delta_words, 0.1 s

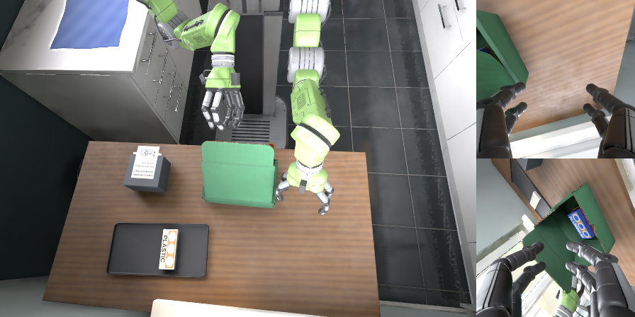R -93 648 342, -5 58 -81, 61 66 44, 34, tips 18 -25 146, 18 25 147, -18 25 147, -18 -25 146. L 117 735 148, 1 95 -32, 92 -14 -36, 95, tips 18 55 146, 18 -55 147, -18 -56 147, -18 56 147. Base. Camera 1717, -8 94 35, 100 8 0

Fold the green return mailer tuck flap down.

R right 12 up 10 near 9 tipaway 1 ccw 6 tipleft 7 open 1t500500500i500500500m500500500r500500500 L left 11 down 1 near 15 tipaway 7 cw 1 tipleft 7 open 1t500500500i500500500m500500500r500500500 B500500500
